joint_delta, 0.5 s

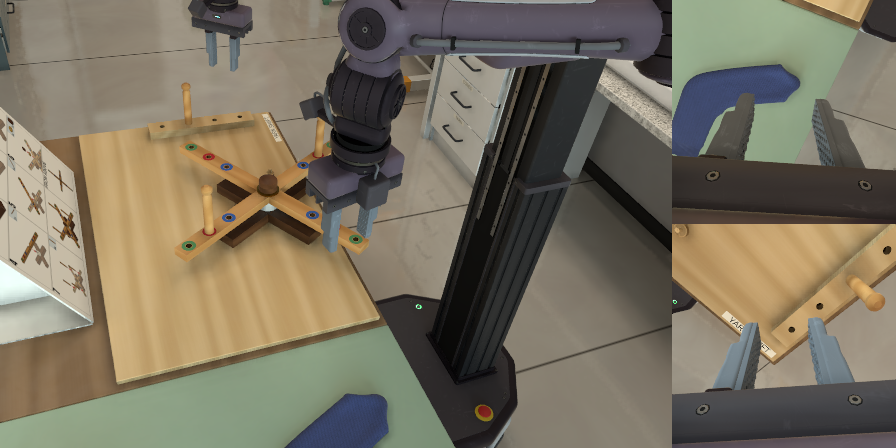R joints 98 66 -114 102 -72 0 74, 448 -347 1031, 0 1 -100, 78 -63 0, 36. L joints 120 60 -125 111 -77 10 61, 443 301 1121, 0 0 -100, -97 -24 0, 44. Torso joints 893. Base. Camera 724 844 1674, -33 -68 -66, -93 36 9

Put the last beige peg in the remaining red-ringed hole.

R427403463230590573352500 L505503502504495502501500 T496 B500500500
